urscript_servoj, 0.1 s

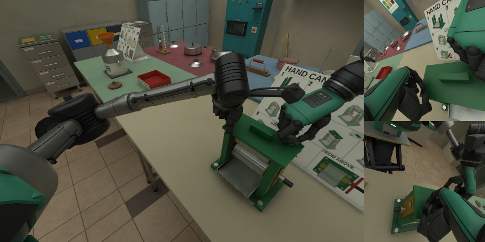R joints 83 30 -63 76 110 -98 -75, 496 -79 993, -1 0 -100, -55 83 1, 4, tips 18 32 106, 19 60 107, 7 43 72, -9 40 64, -21 39 58. L joints 79 37 -66 118 44 -101 75, 495 77 994, 0 0 -100, -99 -14 0, 5, tips 18 -33 106, 18 -61 108, 7 -44 73, -10 -40 65, -21 -39 58. Torso joints 244. Base. Head 26 33. Camera 136 39 1306, 68 36 -64, 43 -90 -5
servoj([1.4445, 0.5253, -1.0980, 1.3275, 1.9218, -1.7169, -1.3086]) # right
rq_move(243) # right
set_thumb([0.018, 0.032, 0.106]) # right
set_index([0.019, 0.060, 0.107]) # right
set_middle([0.007, 0.043, 0.072]) # right
set_ring([-0.009, 0.040, 0.064]) # right
set_little([-0.021, 0.039, 0.058]) # right
servoj([1.3732, 0.6458, -1.1560, 2.0572, 0.7763, -1.7592, 1.3150]) # left
rq_move(243) # left
set_thumb([0.018, -0.033, 0.106]) # left
set_index([0.018, -0.061, 0.108]) # left
set_middle([0.007, -0.044, 0.073]) # left
set_ring([-0.010, -0.040, 0.065]) # left
set_little([-0.021, -0.039, 0.058]) # left
set_torso([0.244])
set_base([0.000, 0.000, 0.0000])
set_head([0.4495, 0.5778])

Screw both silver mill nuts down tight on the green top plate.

servoj([1.4442, 0.5266, -1.0972, 1.3260, 1.9224, -1.7180, -1.3109]) # right
rq_move(255) # right
set_thumb([0.022, 0.059, 0.089]) # right
set_index([0.025, 0.034, 0.089]) # right
set_middle([0.007, 0.043, 0.069]) # right
set_ring([-0.009, 0.040, 0.061]) # right
set_little([-0.020, 0.039, 0.056]) # right
servoj([1.3735, 0.6439, -1.1572, 2.0573, 0.7758, -1.7600, 1.3163]) # left
rq_move(255) # left
set_thumb([0.021, -0.057, 0.090]) # left
set_index([0.024, -0.036, 0.089]) # left
set_middle([0.007, -0.044, 0.070]) # left
set_ring([-0.010, -0.040, 0.062]) # left
set_little([-0.020, -0.039, 0.055]) # left
set_base([0.000, 0.000, -0.0003])
